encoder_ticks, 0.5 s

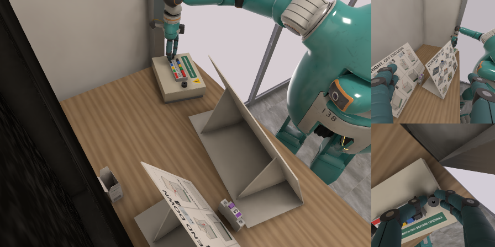R joints -41 54 59 108 76 -100 132, 97 -642 77, 1 0 -100, -91 -42 -1, 17, tips 0 -19 145, 12 10 145, -12 20 147. L joints 69 49 -4 93 -60 92 -123, 452 117 413, -9 -91 -40, -100 10 0, 126, tips 0 75 145, 12 -74 147, -12 -74 147. Torso joints 470. Base. Camera 818 -150 739, -55 -30 -78, -55 83 7
1582,2660,2721,3274,2914,910,3555,17,0,-19,145,12,10,145,-12,20,147,2832,2604,2001,3105,1363,3090,645,126,0,75,145,12,-74,147,-12,-74,147,470,0,0,2048

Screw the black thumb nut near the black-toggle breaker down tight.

1552,2678,2721,3275,2940,934,3188,21,0,-18,145,12,15,146,-12,17,147,2832,2604,2001,3105,1362,3090,645,126,0,75,145,12,-74,147,-12,-74,147,470,0,0,2048
